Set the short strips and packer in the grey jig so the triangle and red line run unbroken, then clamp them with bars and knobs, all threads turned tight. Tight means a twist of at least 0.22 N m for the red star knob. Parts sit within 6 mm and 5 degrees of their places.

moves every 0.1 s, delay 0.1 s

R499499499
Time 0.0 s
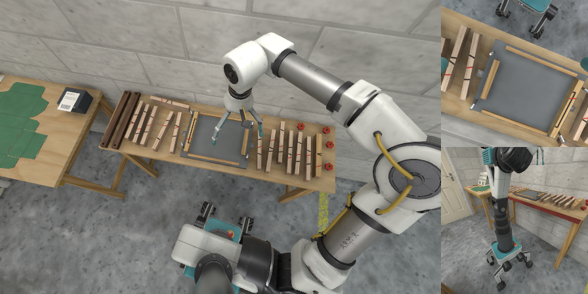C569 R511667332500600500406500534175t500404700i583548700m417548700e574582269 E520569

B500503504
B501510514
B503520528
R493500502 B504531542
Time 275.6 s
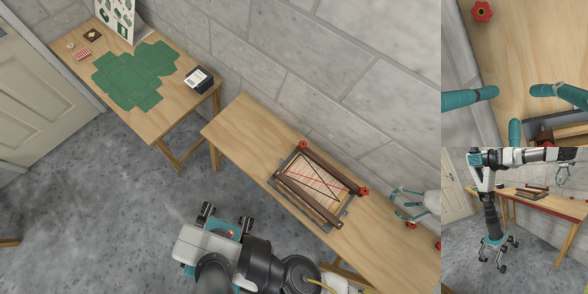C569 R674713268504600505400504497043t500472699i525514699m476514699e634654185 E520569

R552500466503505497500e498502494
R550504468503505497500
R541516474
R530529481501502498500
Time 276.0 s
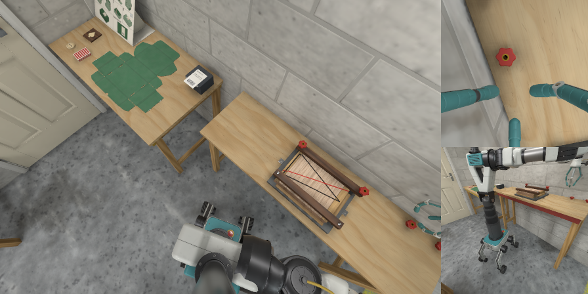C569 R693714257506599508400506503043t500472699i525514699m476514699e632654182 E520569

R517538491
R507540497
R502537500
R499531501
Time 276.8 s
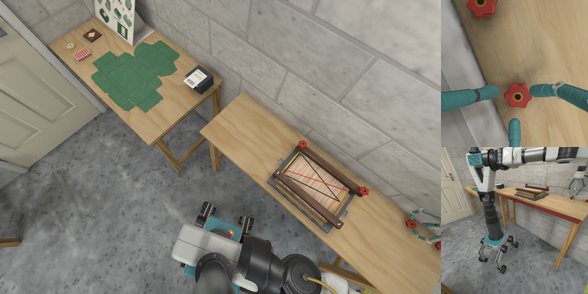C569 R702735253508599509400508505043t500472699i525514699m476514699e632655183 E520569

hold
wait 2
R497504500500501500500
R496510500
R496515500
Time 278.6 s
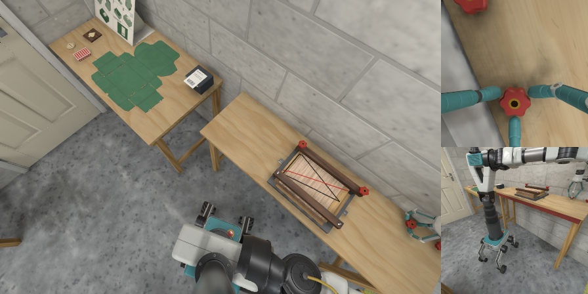C569 R702741253508599508400508506035t500476699i521512699m479512699e633655183 E520569

Rt500499500i500501500m499500500
Rt500515495i480489493m520488493
Rt500531488i461477481m539477481
Rt500543480i448469468m553470468
hold
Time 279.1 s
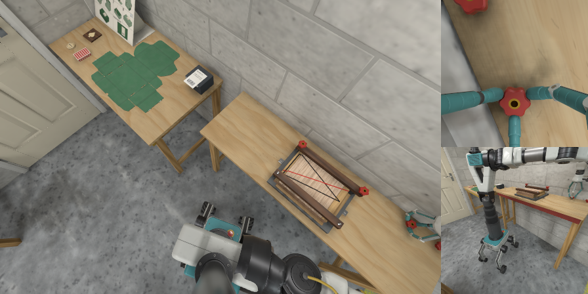C569 R702741253508599508400508506031t500478698i519512699m481511699e633655183 E520569

Rt500540482m550469469
Rt500539483m550467469
Ri449467468
hold
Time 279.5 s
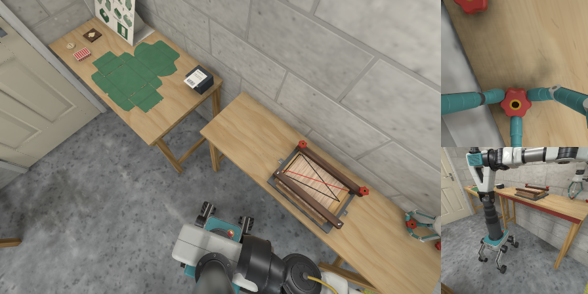C569 R702741253508599508400508506030t500480697i518513699m482513699e633655183 E520569

hold
R498484499
R497469498
R496454498
R496447498
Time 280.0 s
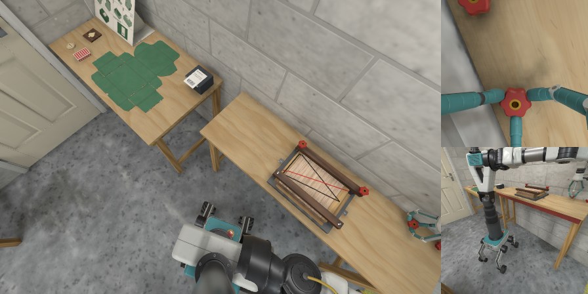C569 R702737253508599508400508506030t500480697i518513699m482513699e632654183 E520569

R495443497500498500500i450466469e500500500
R492444497499494499500e500502500
R484454497498481499500
R476469498496467498500
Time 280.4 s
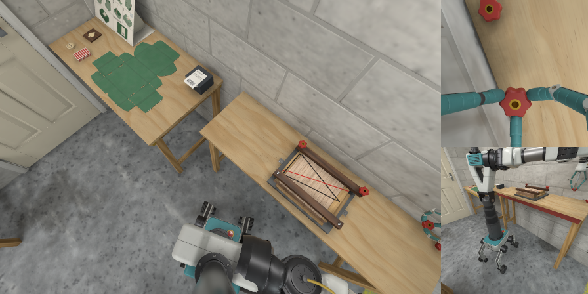C569 R700716252508599509400508501030t500480697i518512699m482513699e631653181 E520569

R470484499496457497500
R468493500495453497500
R467497500495452497500
R467498501495452498500
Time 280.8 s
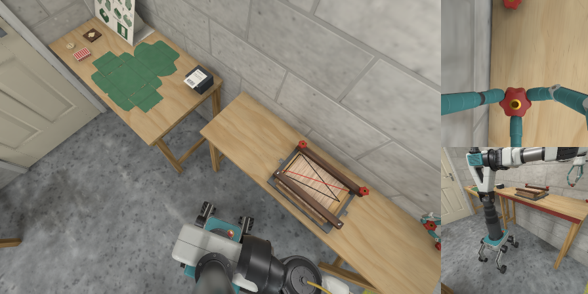C569 R690710252508599507413511452030t500480697i518512699m482513699e629652176 E520569

R467498501496452498500e495500490
R467498500496451499500t500538484i450466468m549467469
R467498500496451498500
R467499500496451498500
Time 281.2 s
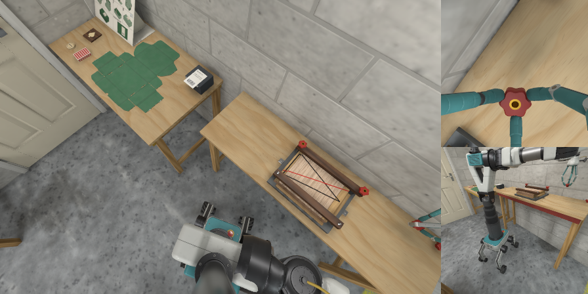C569 R679710252507600506455508411030t500480697i518512699m482512698e627651172 E520569

R467499501497451499500
R467499500497451499500e495499492
R467499500497451499500e496503493
R467498500497451499500
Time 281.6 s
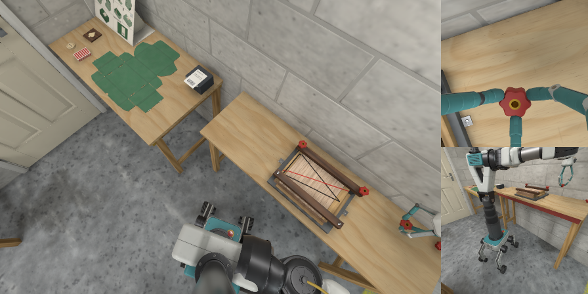C569 R669710252505600505506505400030t500480697i518512699m482512698e625650169 E520569

R468498500497451499500
R467499500496452499500
R467499500497452499500
R467498500497451499500
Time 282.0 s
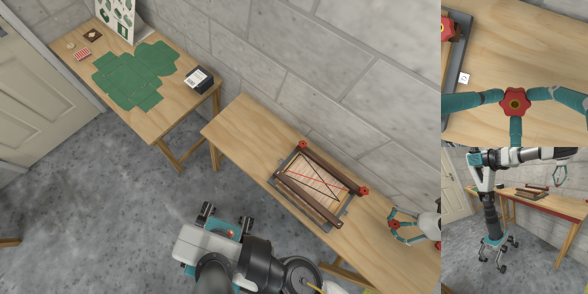C569 R658710253504600504561501421030t500480697i518512699m482512698e624651167 E520569

R468498500497451500500e497502495
R468498500497451500500e498504496
R468499501498451500500
R467498500498451500500
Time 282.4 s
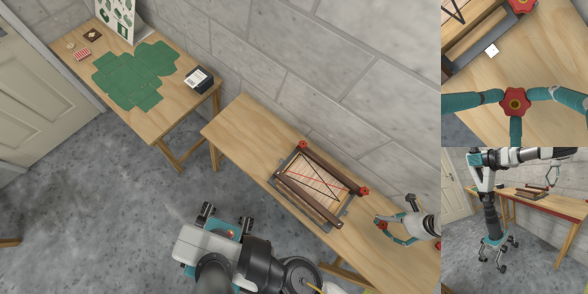C569 R646710252503600503597497476030t500480697i518512699m482512698e623651165 E520569

R466498500498451500500
R467498500498451500500i450465468m549466469
R468499501498451501500e500503500
R468499500498451501500e501506501
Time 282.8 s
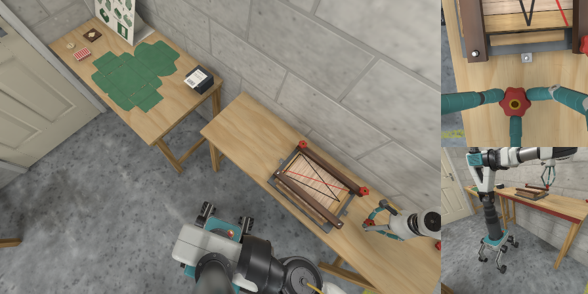C569 R635710253502600502593497536030t500479697i519511699m482512698e622651164 E520569

R467499500498452501500
R468499500499453501500
R472499500499460501500
R479498500499469501500
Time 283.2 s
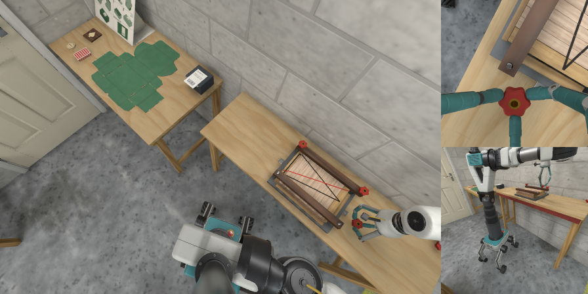C569 R624710253501600501558499581030t500479697i519511699m482511698e623652165 E520569

R487498500499482501500
hold
R497499500500498500500
hold
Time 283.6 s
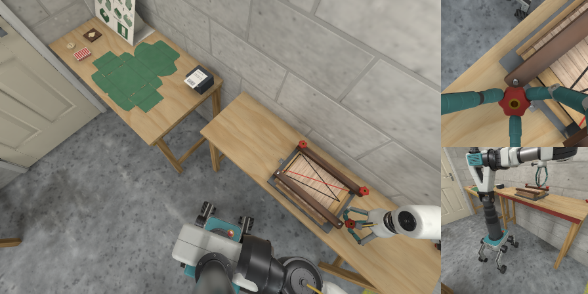C569 R620710253500600500540500592030t500479697i519511699m482511698e624652166 E520569

R499499500
R498500499
R496508499500501500500
R493516499500502500500
R493519500
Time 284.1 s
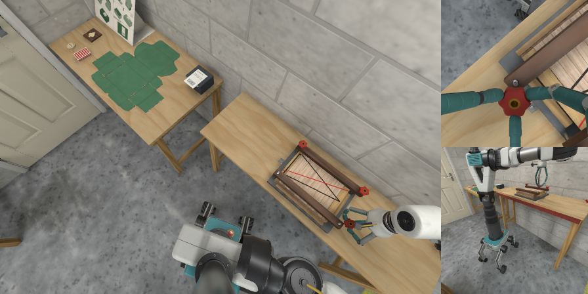C569 R619712253500600500540500592030t500479697i519511699m482511698e624652165 E520569

R495517500
R497513500
R498509500
hold
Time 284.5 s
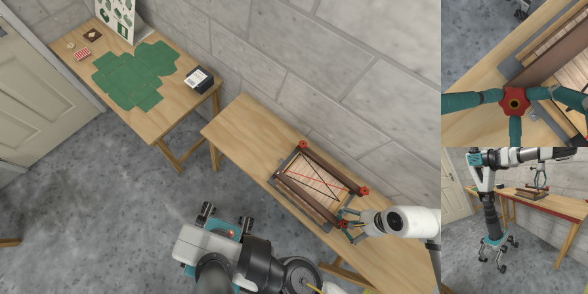C569 R618718253500600500541500591030t500479697i519511699m482511698e623652165 E520569

hold
Rt500539485i451466467m548466469
hold
hold
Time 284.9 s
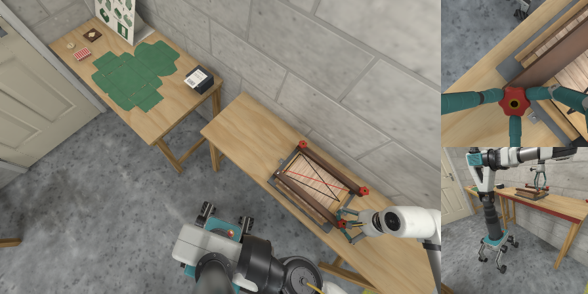C569 R618719253500600500541500591030t500478697i519511698m482511698e623651165 E520569

R498500500499500498500i452466469
R497501501498500496500
R497501501497500496500
R498500500
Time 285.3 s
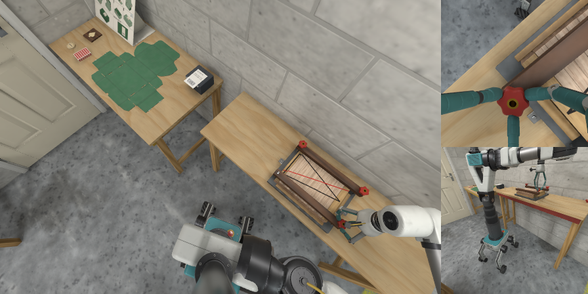C569 R618720253502600499541500591030t500477698i517510698m481509698e624652166 E520569

Ri454466470m549469469
hold
hold
Rt500521493i475481488m526483488
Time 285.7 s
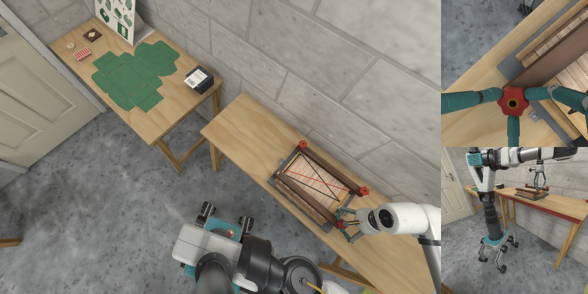C569 R618720253504600497541501591030t500477698i518510698m482509698e625652168 E520569

Rt500501500i499500500m500500501
R499499499501501501500t500499500i500501500m499500500
R499499498501501502500t500498500i500500499m499500500
R499498498502502502500t500498500i500500499m499500500
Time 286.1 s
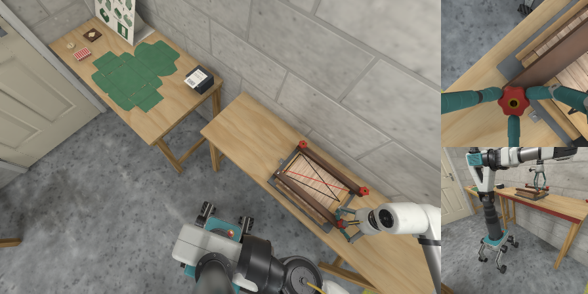C569 R618720253503600497541501591034t500476698i520512699m480511699e625652167 E520569

R498498499503502503500t500498500i501500500m498500500
Rt500499500
hold
hold
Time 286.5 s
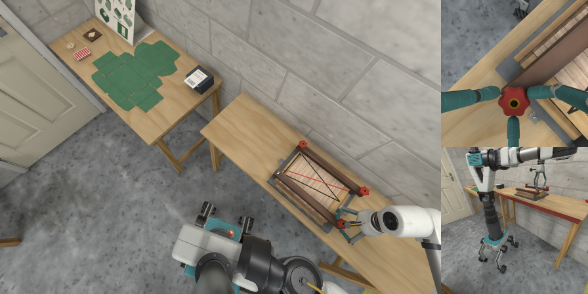C569 R618720253500600500543500590038t500473698i522512698m477511699e623651165 E520569

hold
R499499500500502500500t500502501i498499501m504500500
R499499499500503500500e499504499
Rt500503501i497499501m500502501e498503497
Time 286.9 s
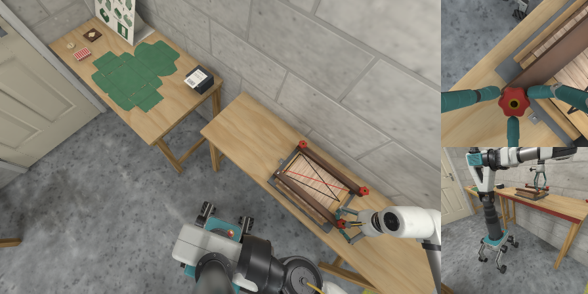C569 R618720253500600500544500590037t500474699i521512699m478511699e623651165 E520569

Rt500504500i500501500m499501500
R498499499500502500500t500501500i499500500m501499500
R499498500500503499500t500512496i482489494m518490494
R499499500500507499500t500521493i470482488m529483489
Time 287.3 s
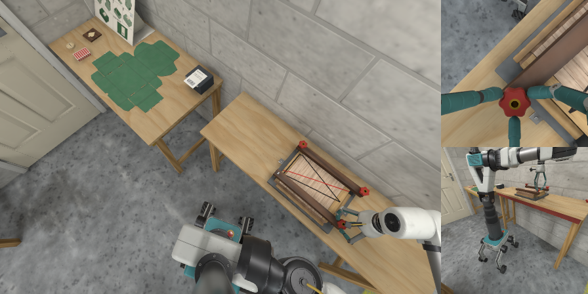C569 R617719253500600500546500589036t500477699i521512700m478513700e623651164 E520569

R498499500500514500500t500526490i465480484m534481485
R498498500500533500500t500530488i460477480m538479482
R498498500500552500500t500529489e499499498
R498498501500565500500t500533487i455474476m542477478
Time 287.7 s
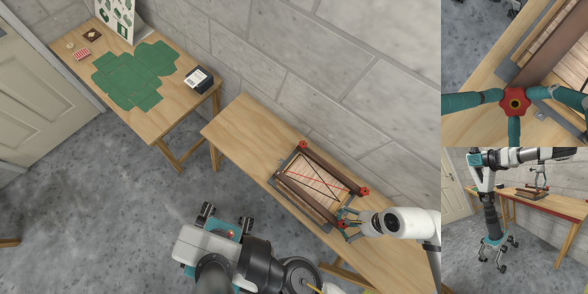C569 R617719253500600500567500574030t500479698i519511699m481510699e623651165 E520569

R498498501500569500500t500537484i451471471m547474474
R499498501500570500500t500540481i447469467m552472469e499499497
R499498501500571500500t500540482
R499498501501571500500i447468467
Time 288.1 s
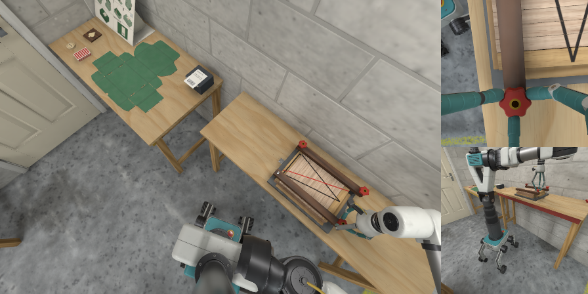C569 R617720253500600500599500511029t500480698i519511699m481510699e623651165 E520569

R500498501501571500500m552473469e497497497
R500498500500571500500
R500498500500571500500e499501499
R500498500500571500500
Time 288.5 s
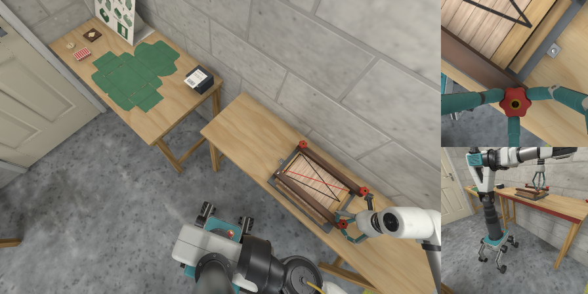C569 R617720253500600500573500432029t500480698i519511699m481510699e623650165 E520569

R500498500500571500500
R500498500500571500500i448467467m552474470
R500498500500571500500e498498497
R500498499500571499500
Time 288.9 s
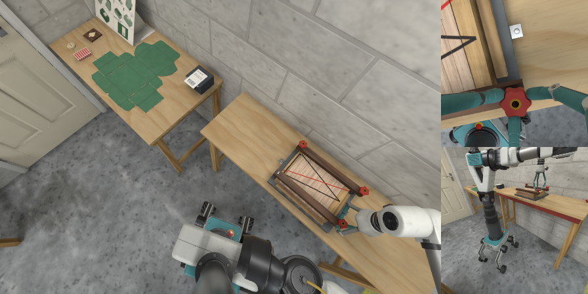C569 R617720254500600500496500400029t500480698i519511699m482510699e623650165 E520569

R500498499500571499500
R500498499500571500500e497496495
R500498498501571500500
R499498498501572500500e496499495
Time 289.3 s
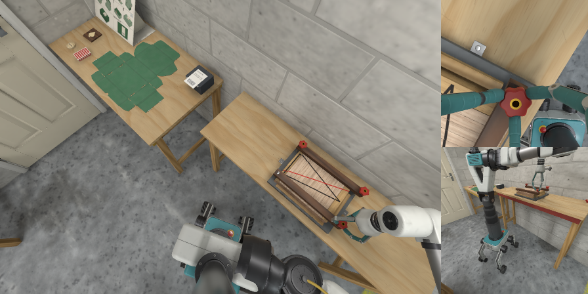C569 R618720253500600500422500438029t500480698i520511699m482511699e623649165 E520569

R499498498500572500500
R499498498500571500500
R498498499500571500500e498497497
R498498499500571500500
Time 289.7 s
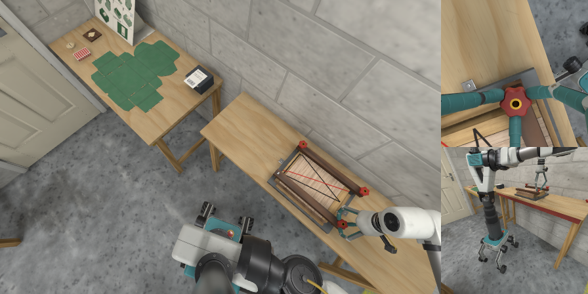C569 R618720253500600500405500530029t500480698i520511699m482511699e622647164 E520569

R498498499500567500500
R498498499500547500500t500539483i447469467m551474470
hold
R497498499500508500500
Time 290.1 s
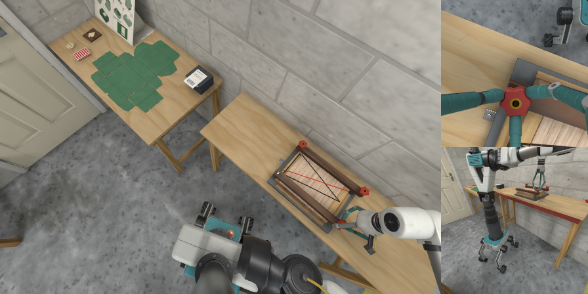C569 R618720253500600500447500585029t500480698i520510699m483511698e622646164 E520569

hold
hold
Rt500530489i457476479m540479480
R497498500500498499500t500510497i484491495m514492495
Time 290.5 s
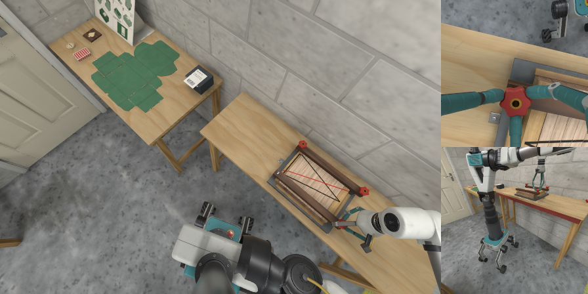C569 R617720253500600500450499587029t500480698i520510699m483511698e622646164 E520569

R497498500500497499500t500499500i501500500m500501500
R497498500499495500500t500499500i501500500m499501500e501504499
R498498499499489500500t500499500i501501500m499501500
R498498499500480500500t500499500i502501500m500501500
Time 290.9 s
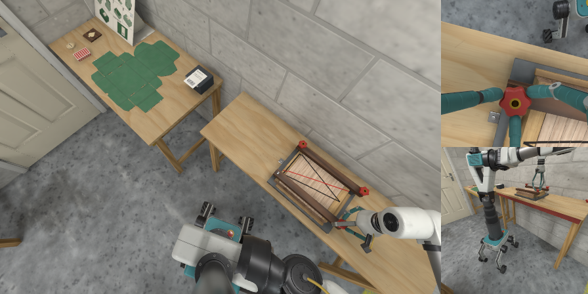C569 R617720253500600500447500585035t500477698i522511700m480512699e622647165 E520569

R498499499500462500500t500497500i503501500m499502500
R498499500500446500500
R499499500500435500500t500499500i502501500m498501500e499502497
R499498500500431500500t500499500i501501500m497501500
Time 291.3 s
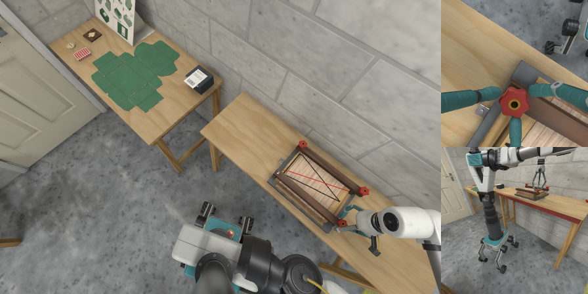C569 R617720253500600500419500559040t500474698i525513700m479514699e622647165 E520569

R499498499500429499500t500498501i500501500m497501500e499505498
R499498500500429499500i500501500
R498499500500429500500t500498501i500501500
R498499500500430500500m499500500e499502498
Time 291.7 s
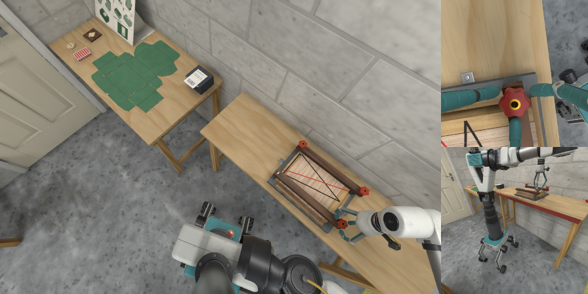C569 R618720253500600500402500478044t500472699i525514700m476515699e623648165 E520569

R499499500500429500500
R499499500500429500500
R499499499500429500500e498502496
R499498499500430500500
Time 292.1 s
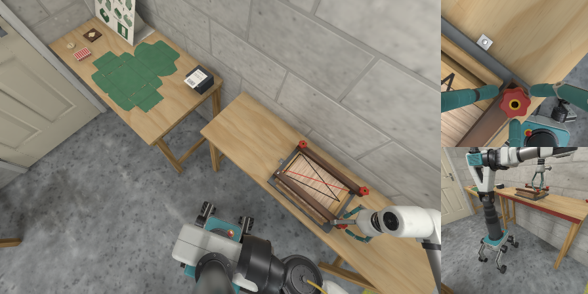C569 R618720253500600500463500407045t500471699i525514700m475515699e623649165 E520569

R499498499501430500500
R498498500500429500500e499503496
R498499500500429500500
R498499500500429500500
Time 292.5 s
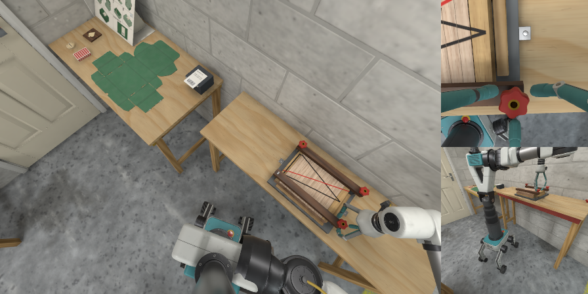C569 R618719253500600500536500407045t500471699i525514700m475515699e623649164 E520569

R499499500500429500500e499503497
R499498499500429500500
R499498500500429500500
R499499500500430500500e499503497
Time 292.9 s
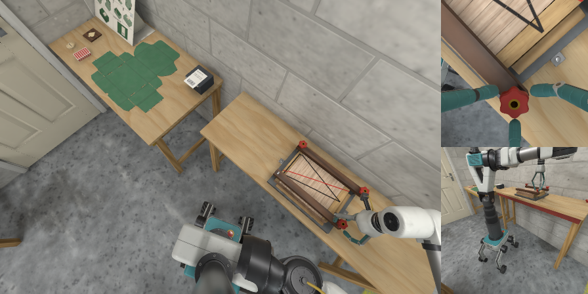C569 R617720253500600500594500467045t500471699i525514700m475515699e623650165 E520569

R498499500500430500500
R498499499500429500500
R498499499500429500500e498501496
R499499500500433500500
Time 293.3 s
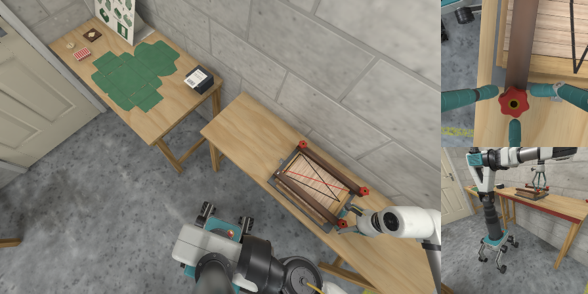C569 R617720253500600500581500559045t500471699i525514700m475515699e623651165 E520569

R499499500500453500500
hold
hold
hold
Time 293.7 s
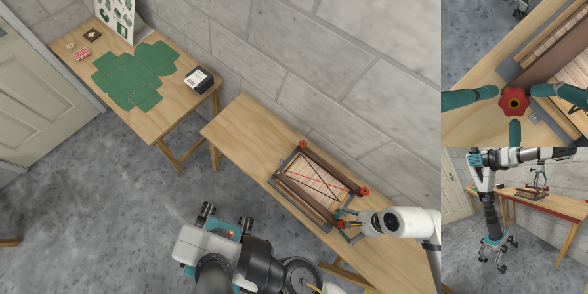C569 R617720253500600500542500591045t500471699i525514700m475515699e623651165 E520569

hold
Rt500503500i497499500m502498500
R498498499500502500500t500505500i495498500m504497500
Rt500505500i495497500
Rt500505500i496497500m504498500
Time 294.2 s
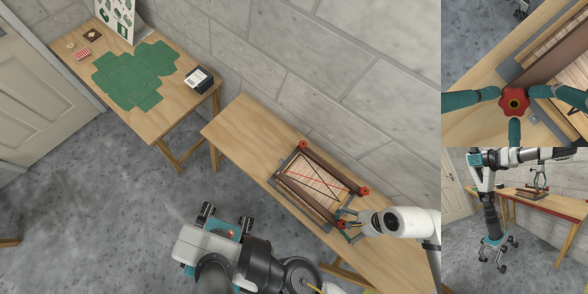C569 R617720253500600500542500591038t500475700i522513700m478513699e623651165 E520569

R499499500500502500500t500499500i495497500m504498500
R499499500500503500500t500499500i500499500
R499499500500507500500t500510497i490494496m509495497
R499499500500514500500t500527491i469482486m529483487
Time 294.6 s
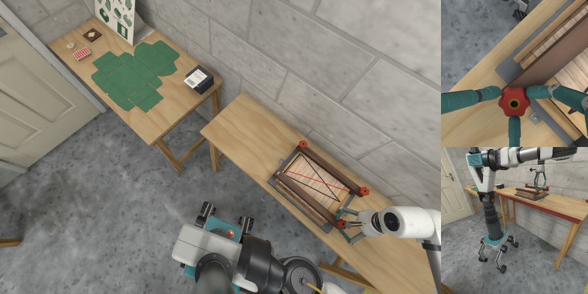C569 R617719253500600500545500589035t500475700i521511700m480512699e623651165 E520569

R499499500500533499500t500534487i459477480m539477481e499502496
R499499500500552499500i459479480m538477481
R499498500501565500500t500534487i455479478m540474479
R499498500501570500500t500538485i450477474m544471475e497498496
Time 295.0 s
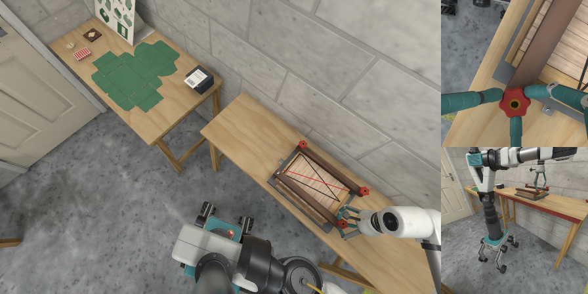C569 R617720253500600500584500554030t500478698i520508699m483512698e623651165 E520569

R499498500500571500500t500541482i446475469m548468470
R499498500500571500500t500542481i445474468m550467469
R499498500500571500500i445475468e499500499
R499498500500571500500i445475468
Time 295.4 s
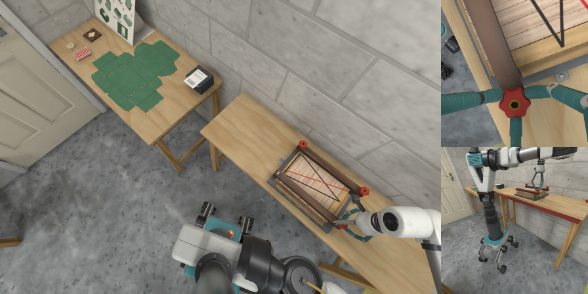C569 R617720253500600500598500482029t500479698i519508699m483512698e623651165 E520569

R499498500500571500500
R499498499500571500500
R499498499500571500500i444475468m550467469e497497496
R499498499500571500500
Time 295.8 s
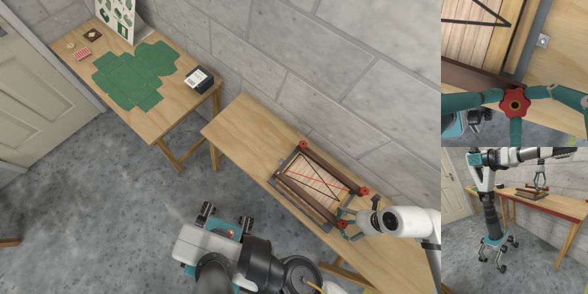C569 R618720253500600500540500409029t500479698i519509699m482512698e623650165 E520569

R499498499500571500500e498500497
R499498499500571500500t500541482i444476468m549466469
R499498499500571500500
R498498499500571500500e498498497
